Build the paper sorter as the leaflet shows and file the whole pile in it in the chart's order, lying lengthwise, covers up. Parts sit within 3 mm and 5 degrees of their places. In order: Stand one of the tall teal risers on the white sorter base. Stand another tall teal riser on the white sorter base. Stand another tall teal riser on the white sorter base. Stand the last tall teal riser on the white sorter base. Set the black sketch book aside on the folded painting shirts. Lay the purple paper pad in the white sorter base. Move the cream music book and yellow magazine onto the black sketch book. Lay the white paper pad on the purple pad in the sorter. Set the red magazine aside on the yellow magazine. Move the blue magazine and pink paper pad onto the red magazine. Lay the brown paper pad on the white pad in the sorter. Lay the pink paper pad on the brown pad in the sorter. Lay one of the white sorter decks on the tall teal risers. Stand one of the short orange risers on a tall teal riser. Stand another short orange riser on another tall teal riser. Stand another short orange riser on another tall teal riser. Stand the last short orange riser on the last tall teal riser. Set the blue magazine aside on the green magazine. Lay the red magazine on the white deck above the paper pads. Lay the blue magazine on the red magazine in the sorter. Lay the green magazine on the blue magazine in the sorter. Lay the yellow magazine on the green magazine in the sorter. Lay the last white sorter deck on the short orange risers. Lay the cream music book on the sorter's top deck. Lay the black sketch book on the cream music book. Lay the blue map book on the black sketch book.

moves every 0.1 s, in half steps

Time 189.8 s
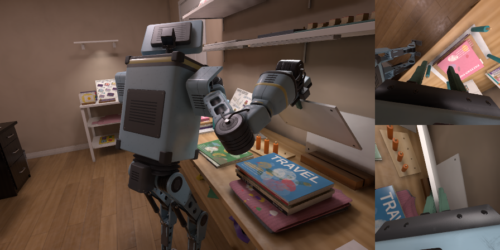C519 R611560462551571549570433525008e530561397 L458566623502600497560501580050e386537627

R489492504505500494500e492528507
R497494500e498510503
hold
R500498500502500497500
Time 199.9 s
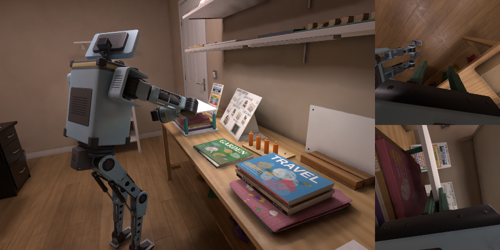C519 R481595631578500562500400499008e496575550 L362567681502600496562502579050e289537688

hold
hold
R500498500
R500502500
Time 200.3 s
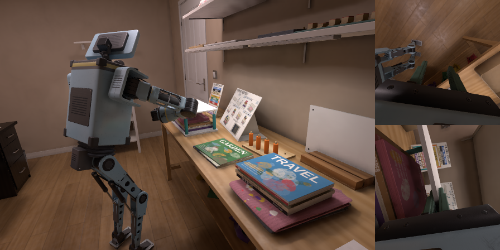C519 R481595631578500562500400499008e496575550 L362567681502600496562502579050e290537688

R497506500e496512495
R497508500e494518491
R499510502e494518491
R500508500e494514491
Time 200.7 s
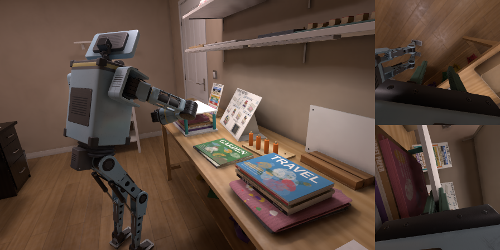C519 R481598631578499562500400499008e495578549 L362567681502600496562502579050e290537688

R498508499e494514491
R500508500e494514491
R500510500e494514491
R500508500e494514491
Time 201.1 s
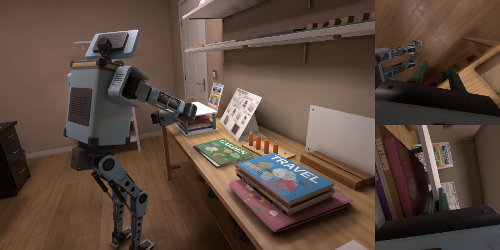C519 R481600631578499562500400499008e493581547 L362567681502600496562502579050e289537688

R498508499e495512494
R498508499
R499508502
R500510500
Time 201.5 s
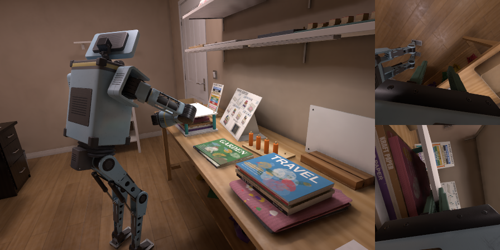C519 R481603631579499562500400499008e492583546 L362567681502600496562502579050e289537688

R500508500
hold
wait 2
R500500500
hold
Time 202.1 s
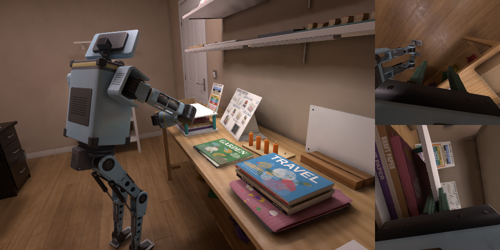C519 R480603631579499562500400499008e492583546 L362567681502600496562502579050e289537688

hold
hold
R500500500500500500516
hold
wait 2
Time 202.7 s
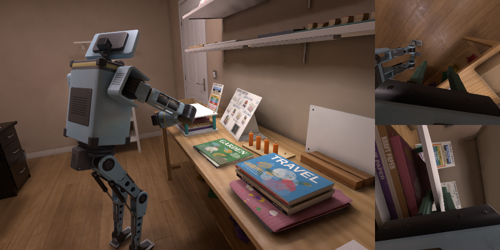C519 R481603631578500562500400499024e492583546 L362567681502600496562502579050e289537688

R498500499
R486502489e493512490
R470504477e484528481
R457502468e476540472
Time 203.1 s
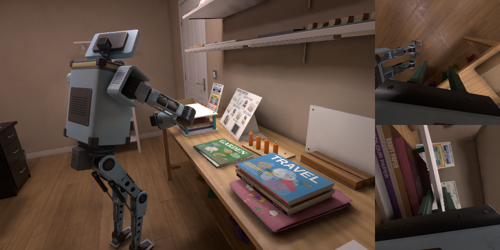C519 R477604629578500562500400499024e490586544 L362567681502600496562501579050e289537688

R452502464e470548467
R449500461e462550467
R448502456503502502500e455554464
R453502442510510507500e444558451
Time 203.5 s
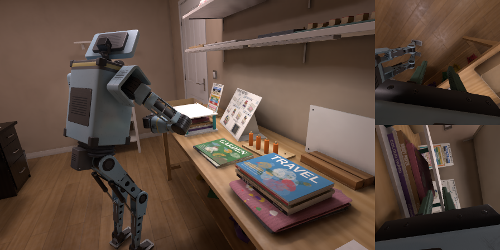C519 R466604620579500561501400498024e482597537 L362567681502600496562502579050e289537688

R465506426517518510522e431560435
R487508415523522512500e434548418
R509512409525524514500e443530407
R525514411525524514500e453512407
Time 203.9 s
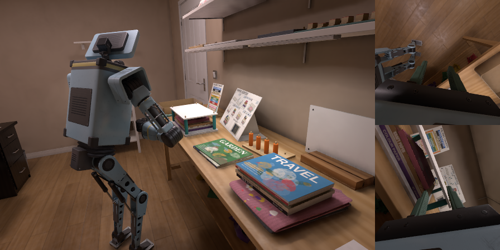C519 R463605605586500550509402485046e468607520 L362567681502600496562502579050e289537688

R534512418525524514500e461500416
R539512424524524515500e465494426
R543512430524526515500e466492432
R547510435524526515500e467490440
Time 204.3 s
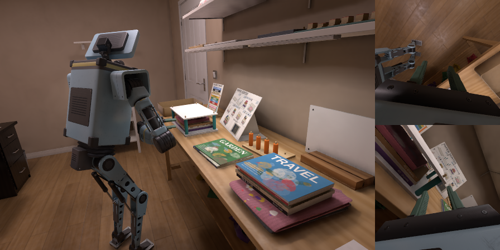C519 R472608585595503531515409463046e460606502 L362567681502600496562502579050e289537688

R550510440524524515500e468490446
R554508445524524515500e466490452
R556508449525526516500e463494460
R558506453525526516500e461498468
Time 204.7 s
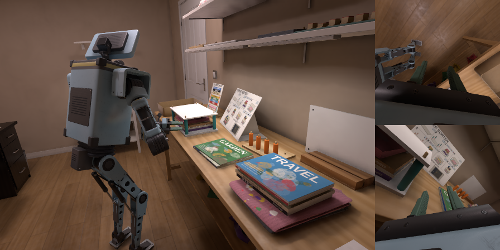C519 R484610573598510515517419444046e453604491 L362566681502600497562501579050e289537688

R557506458524524515500e458502476
R559504462524524515500e461506486
R559504465524524515500
R561504469524524515500
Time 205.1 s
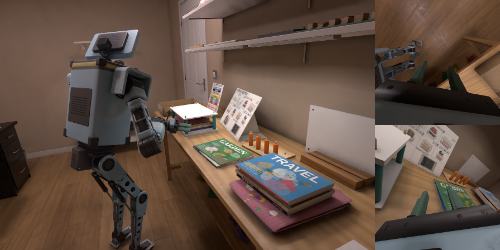C519 R497611564598520499513433427046e446604488 L362567681502600496562502579050e289537688

R563504470524524515500
R563504470522524517500
R562504471524524518500
R560504473525526516500e513508520
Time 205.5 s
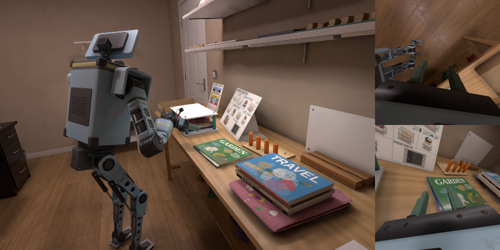C519 R511612557593534486506448415046e448605490 L362567681502600496562501579050e289537688

R562504474524526515500
R564504475524524515500
R564504475524524515500
R565504477524524515500
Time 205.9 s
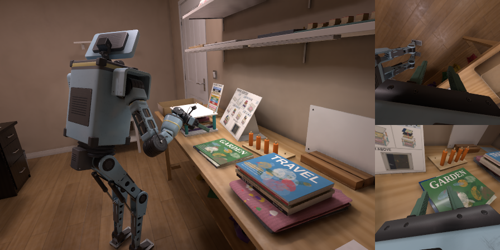C519 R523613552586546478496463407046e451608496 L362567681502600496562502579050e289537688

R566504479524524515500e530506537
R567504481524524515500e534502538
R571504479524524515500e537500540
R573504480524522515500
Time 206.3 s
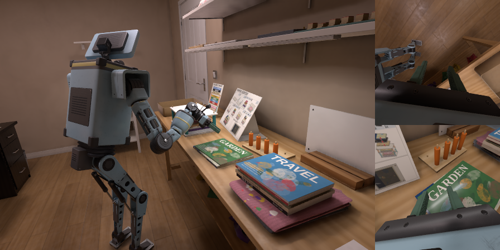C519 R541614546574561472479480404046e458609504 L362567681502600496562501579050e289537688

R574506481524522515500
R578506479524524515500
R581510476524524515500
R579516475522522514500
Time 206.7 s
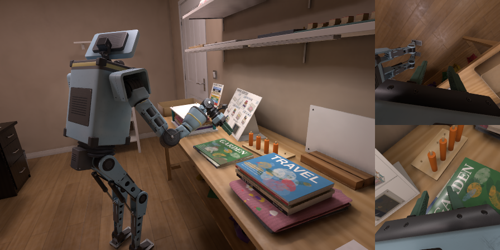C519 R558616541560575472464494407046e469606515 L362567681502600496562501579050e289537688

R572520474519520512500
R554520478512512507500
R536516482
R520510490
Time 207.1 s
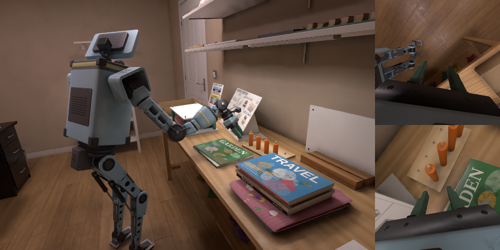C519 R569620537552581474455501411046e476601520 L362567681502600496562502579050e289537688

hold
hold
hold
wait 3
R500502500
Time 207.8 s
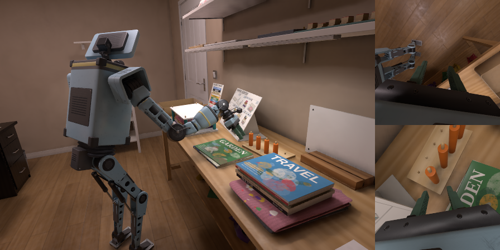C519 R571621536553581474455500411046e476601520 L362567681502600496562502579050e289537688

hold
hold
hold
R514498495502498501500
R529498492502498504500
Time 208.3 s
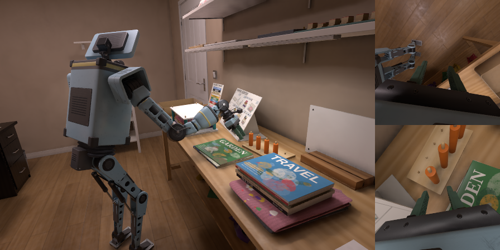C519 R572621536553581474456501410046e477601520 L362567681502600496562502579050e289537688

R538502486
R540506483
R536506482
R528506486
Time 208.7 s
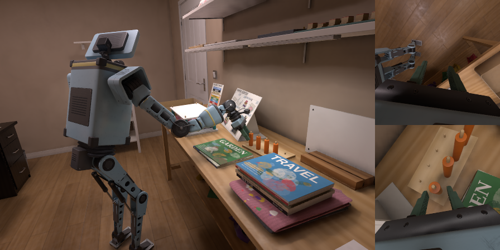C519 R580622532552582475456500410046e482596521 L362567681502600496562502579050e289537688

R516502492
R505500496
hold
R500500500500500500460
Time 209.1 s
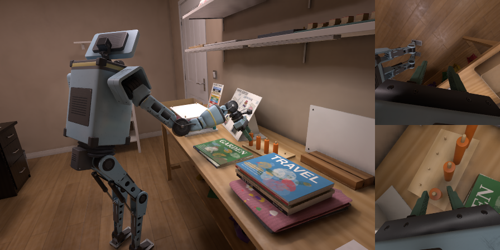C519 R583622531552582475456500410046e483595522 L362567681502600496562502579050e289537688

R500500500500500500460
R500500500500500500460
R500500500500500500468
hold
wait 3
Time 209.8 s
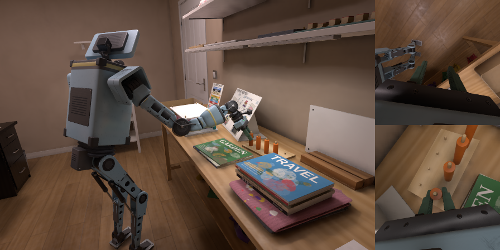C519 R583622531552582475456500410023e483595522 L362567681502600496562502579050e289537688

R500480500500498500500
R498460503
R493440512500492500500
R487430528500486500500e512486491
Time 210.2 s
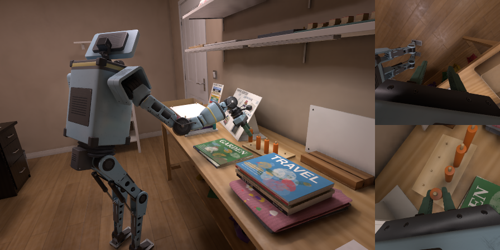C519 R582615532553582476459500409023e484593521 L362567681502600496562502579050e289537688

R477428548500482500500
R467438568500480500500
R461450581500478500500
R458460589499476502500
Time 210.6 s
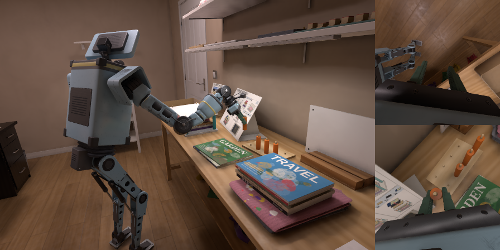C519 R575601546556581484473500404023e485592523 L362567681502600496562502579050e289537688

R457466593499474502500
R459470594502474501500
R459472594502474501500
R459472594500474500500
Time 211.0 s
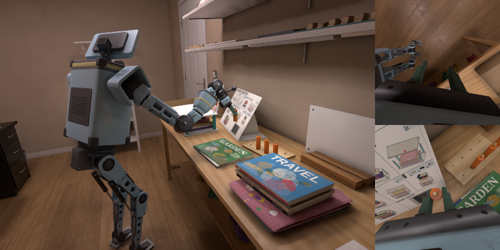C519 R566594567557582495492500400023e486593530 L362567681502600496562502579050e290537688

R461474596500472500500
R461476596500472500500
R461476596500472500500
R462478597500472500500
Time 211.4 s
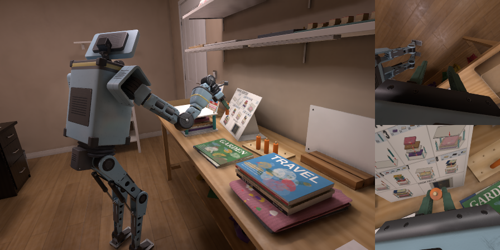C519 R557588588557582507513499401023e487592539 L362567681502600496562502579050e290537688

R464478598502472501500
R464478598502470501500
R462480597501470498500
R462482597501472498500
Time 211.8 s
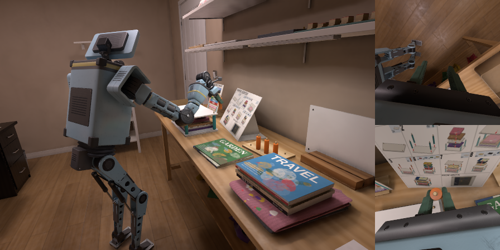C519 R549584609554582520534500406023e487589551 L362567681502600496562502579050e290537688

R461482598500472500500
R461482598500474500500
R459484597500474500500
R459486597502474501500
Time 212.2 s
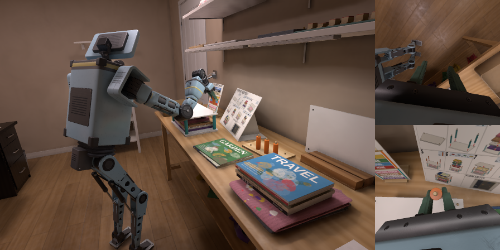C519 R540580631549582530553500415023e486584564 L362567681502600496562502579050e290537688

R459488597503474500500
R458490596501476498500
R455490596500478500500
R455490596500478500500
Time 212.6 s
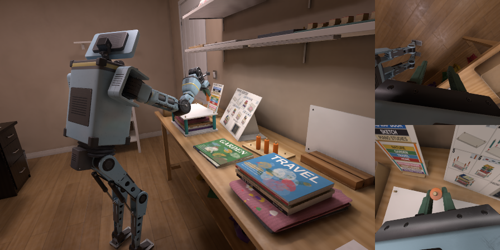C519 R531578653542582538567500426023e482579576 L362567681502600496562502579050e290537688

R455494596500480500500
R456496595503484500500
R456496595503490500500
R455500594
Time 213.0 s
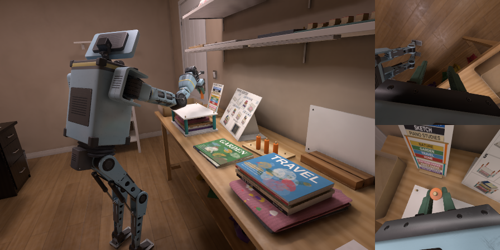C519 R521577674537582544576500435023e476571589 L362567681502600496562502579050e290537688

R455504594
R459510587
R467516568
R477524548
